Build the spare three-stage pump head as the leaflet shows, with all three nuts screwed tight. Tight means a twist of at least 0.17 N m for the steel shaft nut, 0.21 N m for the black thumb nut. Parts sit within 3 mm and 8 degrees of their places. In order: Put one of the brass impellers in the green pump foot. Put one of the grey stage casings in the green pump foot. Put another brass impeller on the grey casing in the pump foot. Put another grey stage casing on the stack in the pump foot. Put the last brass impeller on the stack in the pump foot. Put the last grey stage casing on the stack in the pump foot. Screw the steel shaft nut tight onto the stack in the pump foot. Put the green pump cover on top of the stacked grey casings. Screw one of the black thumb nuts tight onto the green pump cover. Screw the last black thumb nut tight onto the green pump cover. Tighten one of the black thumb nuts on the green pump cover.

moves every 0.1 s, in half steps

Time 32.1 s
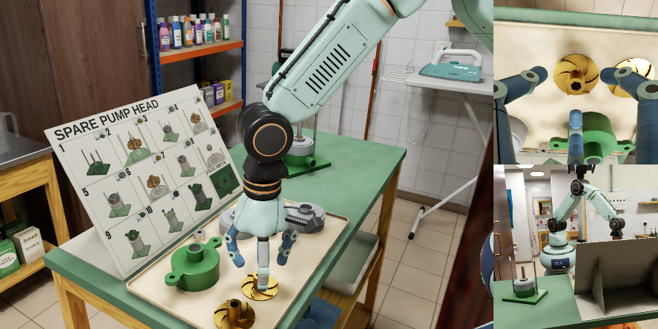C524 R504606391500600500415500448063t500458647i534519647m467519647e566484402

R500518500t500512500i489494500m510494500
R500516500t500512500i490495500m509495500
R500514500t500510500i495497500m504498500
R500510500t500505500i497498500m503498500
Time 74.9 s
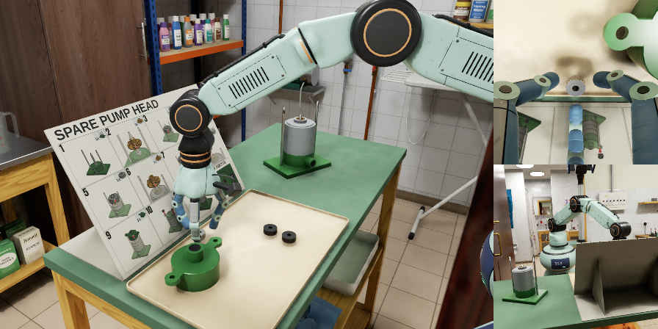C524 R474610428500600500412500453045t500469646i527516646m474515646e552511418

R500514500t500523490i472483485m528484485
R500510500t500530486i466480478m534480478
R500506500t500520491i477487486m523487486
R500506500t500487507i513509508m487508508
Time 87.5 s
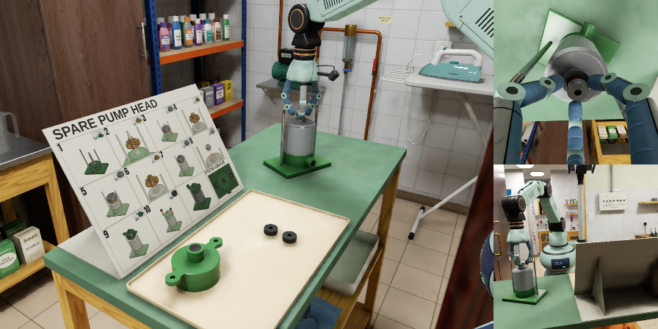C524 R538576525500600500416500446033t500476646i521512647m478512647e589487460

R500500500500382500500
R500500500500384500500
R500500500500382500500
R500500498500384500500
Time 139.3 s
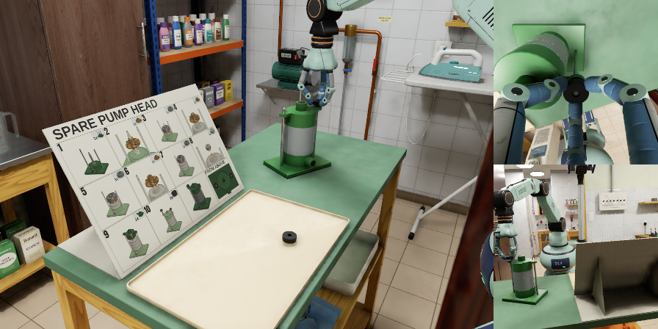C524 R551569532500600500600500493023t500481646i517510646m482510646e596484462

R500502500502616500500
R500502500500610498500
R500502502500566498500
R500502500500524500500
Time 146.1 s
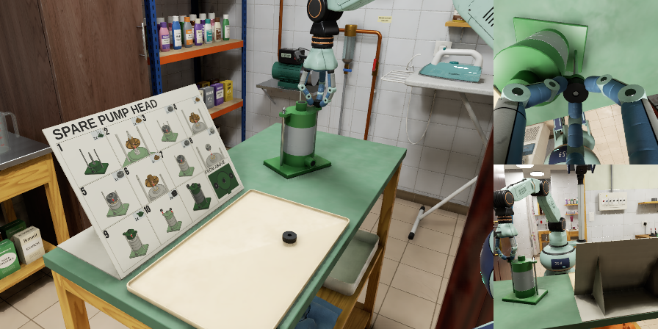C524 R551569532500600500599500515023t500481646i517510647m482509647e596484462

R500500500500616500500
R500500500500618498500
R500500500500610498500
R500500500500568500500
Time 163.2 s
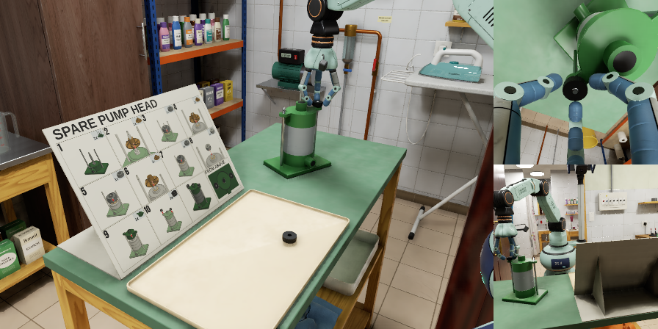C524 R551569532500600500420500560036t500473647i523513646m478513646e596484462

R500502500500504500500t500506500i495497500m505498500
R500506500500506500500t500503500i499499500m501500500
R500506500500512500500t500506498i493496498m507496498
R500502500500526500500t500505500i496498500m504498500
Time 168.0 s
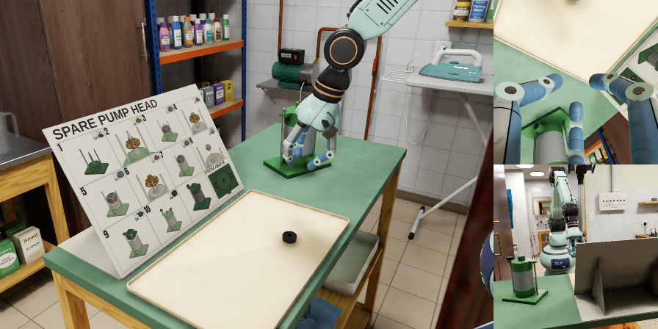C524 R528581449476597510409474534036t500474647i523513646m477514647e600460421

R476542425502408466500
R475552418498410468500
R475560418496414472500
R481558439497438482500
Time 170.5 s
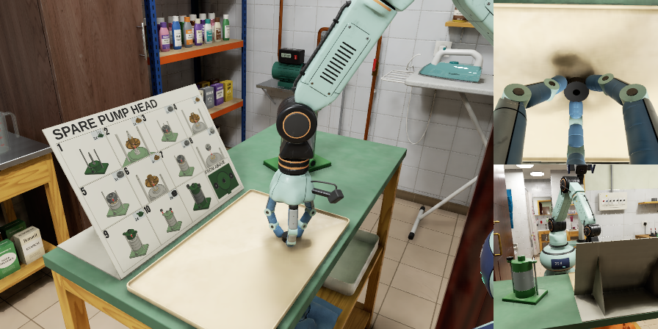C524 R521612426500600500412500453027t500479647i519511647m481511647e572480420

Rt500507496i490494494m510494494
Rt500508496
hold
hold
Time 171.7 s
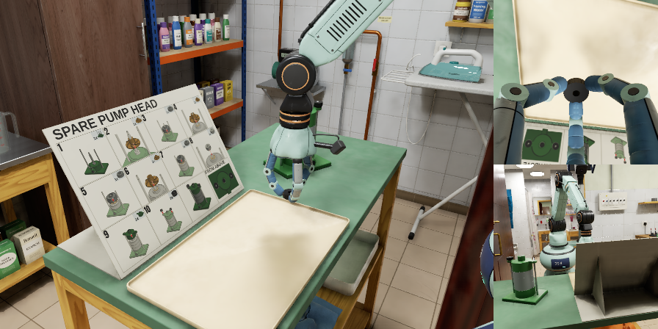C524 R522592440500600500424500435025t500480646i518510646m482511646e582471422

R503440590500448500500
R503446592500444500500
R502450596500440500500
R502452598502436500500
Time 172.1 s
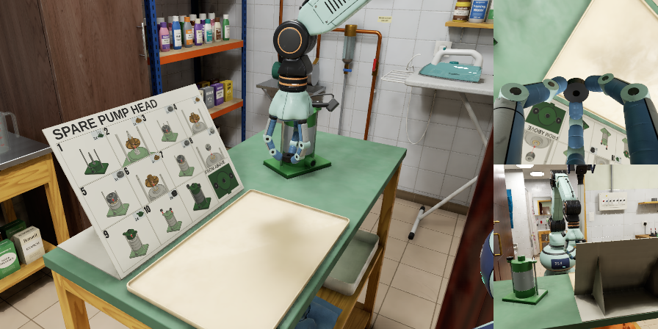C524 R523581458499600499453499412025t500480646i518510646m482511646e588469429

R502456598502434500500
R504458598502434500500t500507498i490496496m509493495
R504460600500436500500
R504462600500438500500
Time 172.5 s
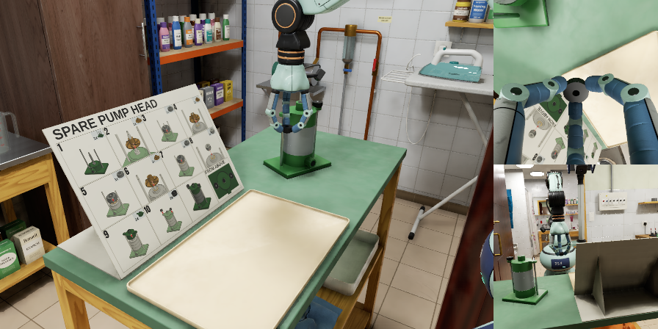C524 R524570483499600499507499400025t500480646i518511646m482510646e589471437

R504464602502440500500
R504468602502446500500
R504472604502452500500
R502476600502460500500
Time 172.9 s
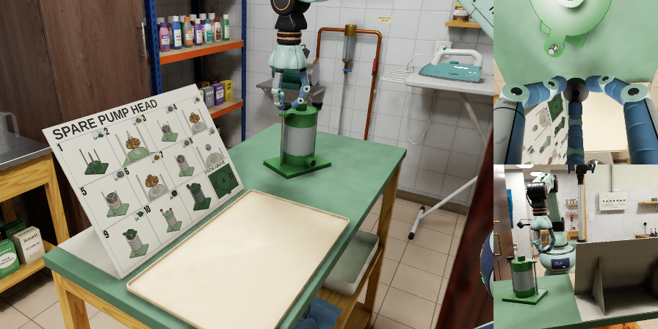C524 R525563503500600500541500409025t500480646i518511646m482510646e587479447

R502490578500474500500
R501504552500488500500
R501506526502496500500m510495496
hold
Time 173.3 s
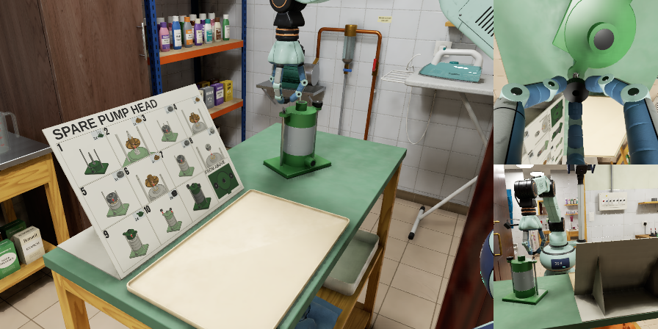C524 R525563515500600499553499415025t500480646i518511646m482510646e585486455

hold
hold
R500504500
R500508500
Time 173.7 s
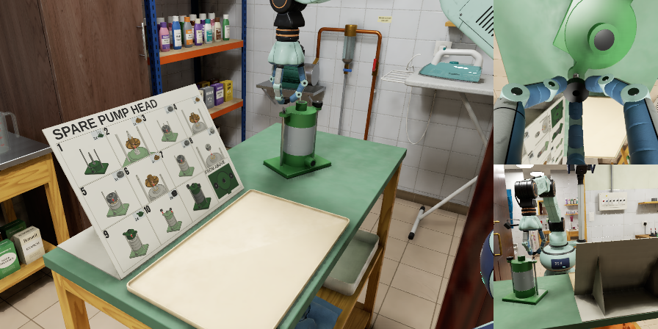C524 R525563516500600500552500415025t500480646i518511646m482510646e585486455

R500512500
R500514500
R500514502
R500512502
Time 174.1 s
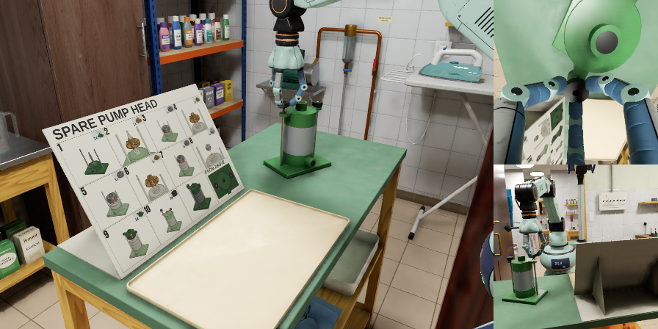C524 R525566516500600500552500415025t500480646i518511646m482510646e585487455

R500512500
R500512500
R500510500
R500508500
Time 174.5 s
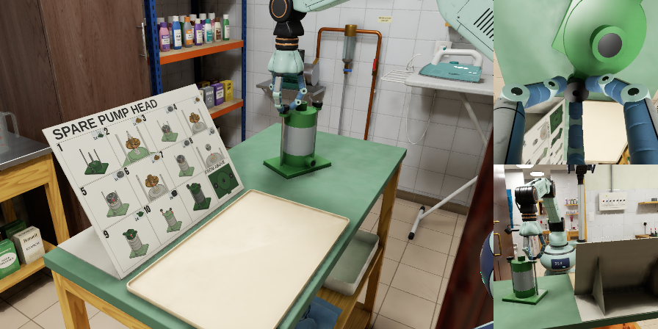C524 R525569516500600500552500415025t500480646i518511646m482510646e584487455

hold
hold
R500502500500510500500t500509496i489493495m512493494
R500502500500528500500t500511495i486492493m514491492
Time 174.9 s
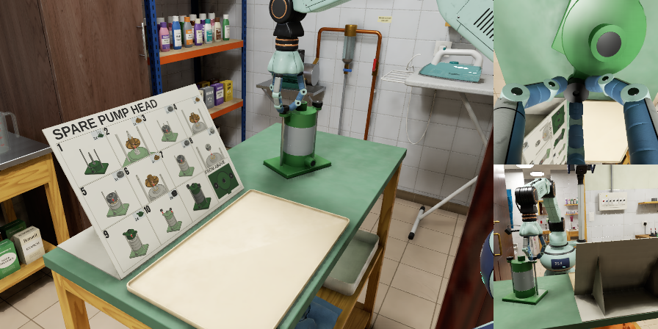C524 R525569516500600500547500412025t500480646i518510646m483511646e584487455

R500502500500564500500m515491492
R500502500500598500500i485493493
R500500500500614500500t500511495m513490493
R500500500500616500500
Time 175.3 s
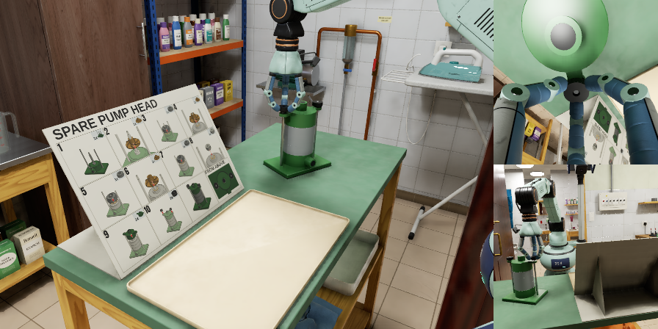C524 R525569516499600500486500401024t500481646i518510646m483511646e584487455

R500502500500616500500
R500502500500616500500
R500500500500616500500
R498500500500616498500
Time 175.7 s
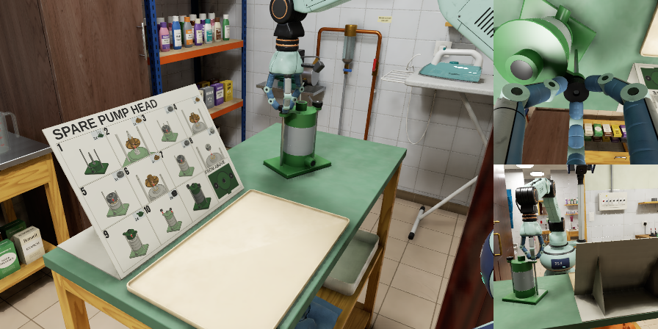C524 R525569516500600501409500458024t500481646i518510646m483511646e585487455

R498502500500618500500
R498502500500616500500
R500500500500616500500i484494493
R498502502500618500500
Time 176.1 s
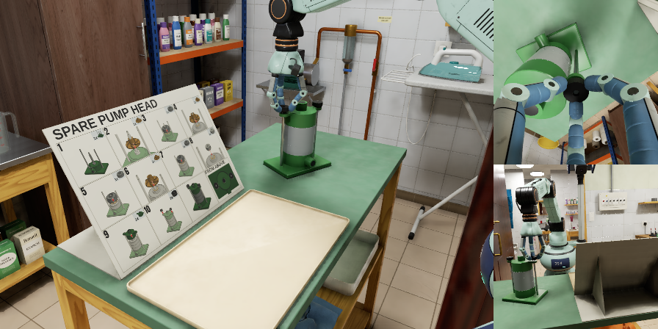C524 R525569516500600501410500543024t500480646i518509646m483510646e584487455

R498502502500616500500
R500500502500618500500
R500502502500616500500
R500502500500616500500
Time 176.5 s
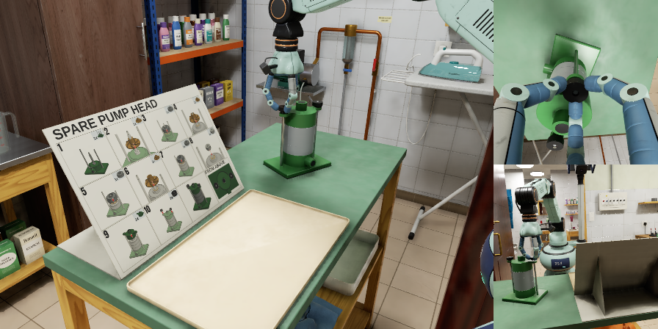C524 R525569516500600500477500597024t500480646i518509646m483510646e584488456

R500500500502616500500
R500502502502616498500
R500502502500616498500
R500502502500618500500
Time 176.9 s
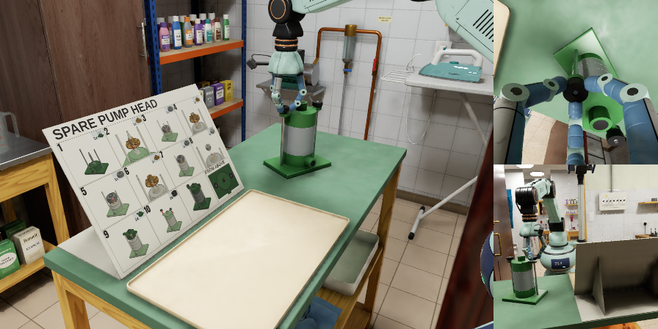C524 R525569516501600499561500579024t500480646i517510646m482510646e584488456

R500502502500618500500
R500502500500616500500
R500502500500616500500
R500502502500618498500
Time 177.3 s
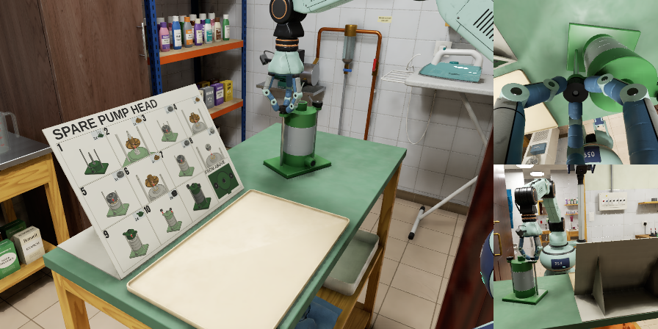C524 R525569516499600499600501503024t500480646i517510646m482510646e584488456

R500502502500618498500
R500502500502608498500
R500500500502568500500
hold
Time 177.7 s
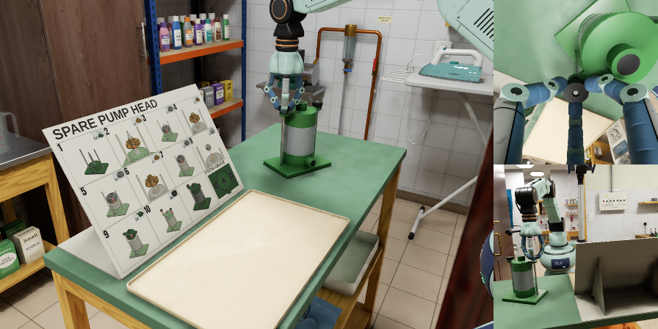C524 R525569516499600500583500444024t500480646i517510646m482510646e584487455

R500502500500504500500
hold
hold
R500500500500496500500t500509496i489495495m510492495
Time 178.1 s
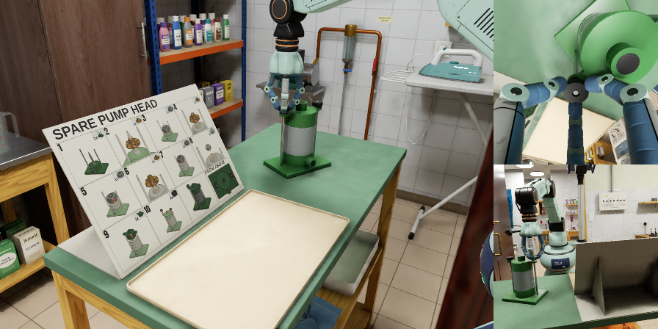C524 R525569516499600500582500443024t500480646i517510646m482510646e584487455

R500500500500494500500t500503499i496498499m504497499
R500500502500486500500t500499500i501500500m499501500
R500500500500472500500t500497500i503501500m498502500
R500500500498436500500t500497500i503501500m498502500
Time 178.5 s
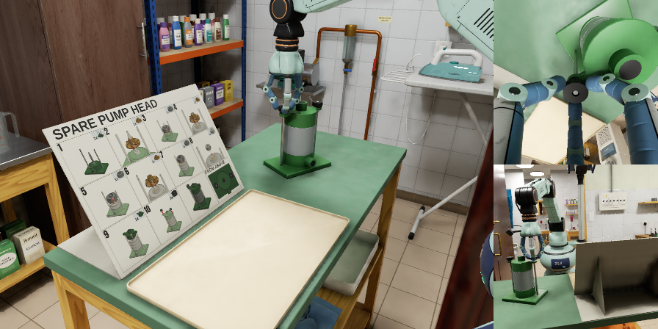C524 R525569516500600500591500459029t500478646i519511646m480511647e584487455

R500500500498402500500
R500500502500386500500t500498500i501501500
R500500500500386502500i501501500m499501500
R500500500500386502500t500498500i501501500m499501500
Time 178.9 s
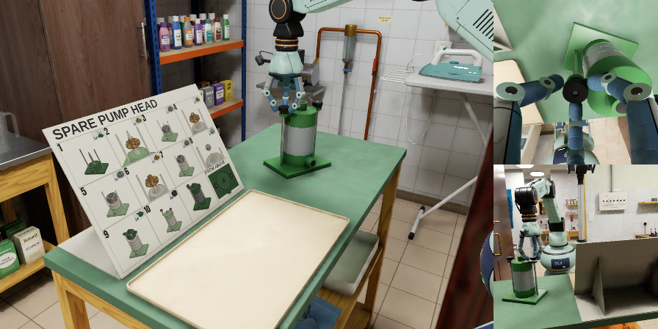C524 R525569516500600499591500542033t500475646i521512646m479512647e584488456

R500500500500384500500i502501500m499501500
R498500500500382500500
R498500500500382500500m499500500
R500500500500382500500
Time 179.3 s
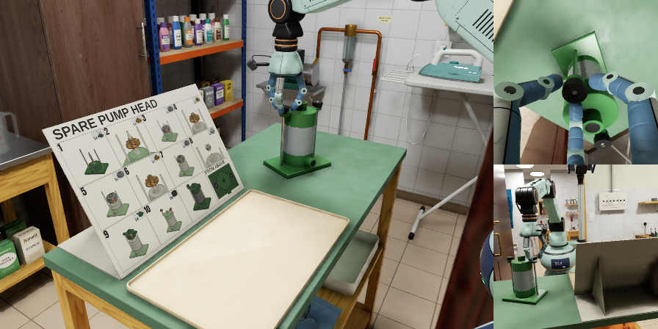C524 R525569516501600500525500597035t500474646i522513646m478513647e584488455

R500500500498382500500
R500500500498382500500
R500500500500384502500
R500500500500384502500
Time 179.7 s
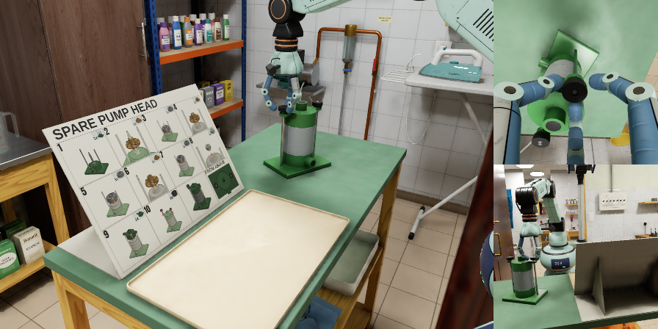C524 R525569516500600500439500580036t500474646i523513646m478513647e584488455

R500500500500386500500
R500500500500386500500
R500500500500384500500
R500500500500382500500
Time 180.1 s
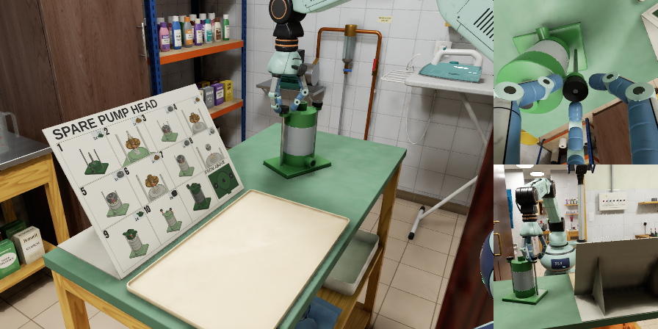C524 R525569516500600501401500516036t500474646i523513646m478513647e584487455

R500500500500382500500
R500500500500382500500
R500500500500382500500
R500500500500384500500
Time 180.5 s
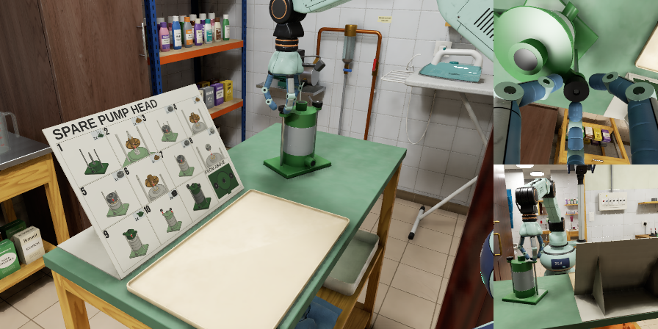C524 R525569516499600501426500432036t500474646i523513646m478513647e584487455

R500500500500384500500
R500500500500382500500
R502500500500384500500
R502500500500382500500
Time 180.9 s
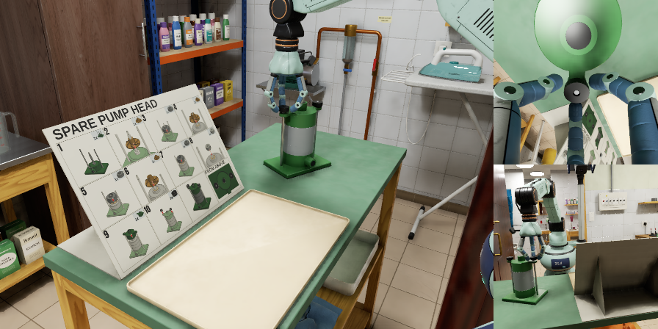C524 R525569516500600500506500400036t500474646i523513646m478513647e584487455

R500500500500392500500
R498500500500434500500
hold
hold
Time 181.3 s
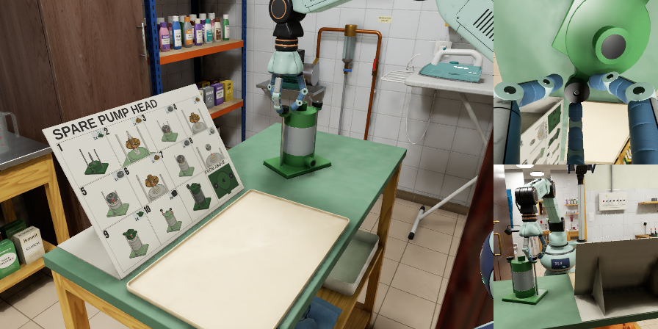C524 R525569516500600500555500416036t500474646i523513646m478513647e584488455

hold
R502500500500502500500t500510501i491495501m509495500
R502500500500506500500t500502499i497498499m505498498
R500500500500512500500t500503500i497498500m504498500
R500500500500524500500t500503499i497498499m504498499
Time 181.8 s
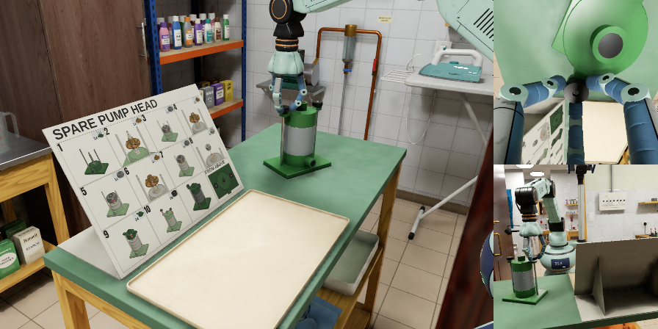C524 R525569516500600500551500414028t500478646i520511646m481511647e584488455

R500500500500560500500t500509498i490494496m510494496
R500500500500598500500t500513495i484491492m516490492
R500500500500614500500t500514494i482491491m517489490
R500500500500616500500i482492491
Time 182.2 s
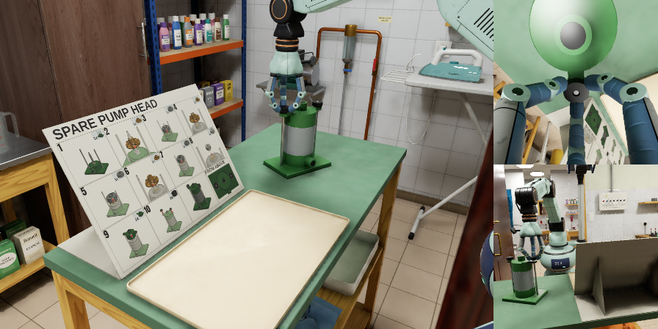C524 R525569516499600500488500401024t500481646i519509646m483511646e584487455

R500500500500616500500m515489491
R500500500500618498500
R500500500500616498500
R500500500500618500500
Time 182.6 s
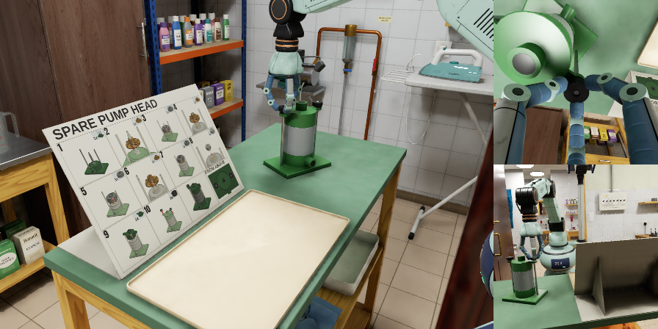C524 R525569516500600501416500446024t500481646i518509646m484511646e584487455

R500500500500618500500
R498500500500616500500
R498500500500616500500
R500500500500618500500i482494491m514488492
